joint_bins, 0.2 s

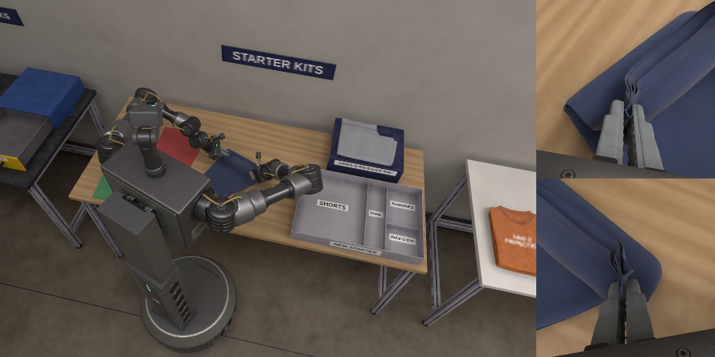R joints 86 31 -123 111 -21 -37 -85, 554 -121 119, 52 35 -78, 75 -62 22, 4. L joints 77 30 -108 109 -33 -41 -86, 556 86 119, 53 -35 -77, -75 -63 -23, 6. Torso joints 822. Base. Camera -450 -708 1681, 52 27 -81, 53 -85 5

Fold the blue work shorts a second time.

129 129 130 124 123 146 105 0 132 129 125 124 127 148 106 10 128 128 128 128
